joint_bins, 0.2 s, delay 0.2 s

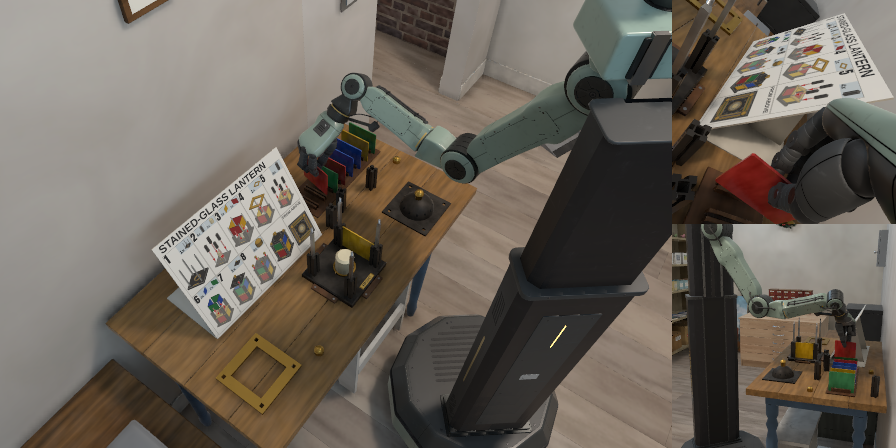R joints -48 27 78 38 -89 -77, 377 529 143, 8 13 -99, -61 79 5, 0, tips 20 49 148, 31 66 150, 8 66 149, -13 52 68. Torso joints 747. Base. Camera -712 537 1285, 61 -4 -79, -5 -100 1

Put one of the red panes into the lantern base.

119 118 154 113 131 166 0 128 128 128 128 128 128 128 128 128 128 128 128 128 128 128 128
